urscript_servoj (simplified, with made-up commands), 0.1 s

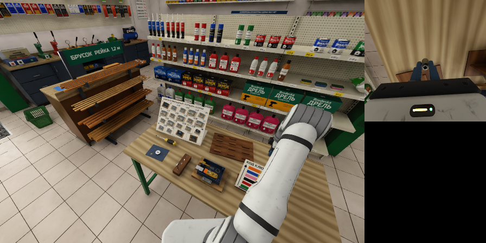R joints 43 53 79 0 46 80, 531 -441 116, 1 -1 -100, -84 54 -2, 19. Torso joints 602. Base. Camera 9 148 824, 77 -2 -64, -3 -100 0
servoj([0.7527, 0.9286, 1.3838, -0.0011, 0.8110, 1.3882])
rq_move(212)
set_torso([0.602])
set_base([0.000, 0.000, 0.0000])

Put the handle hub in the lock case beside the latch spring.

servoj([0.6687, 0.8437, 1.5453, 0.0023, 0.7464, 1.2778])
rq_move(254)
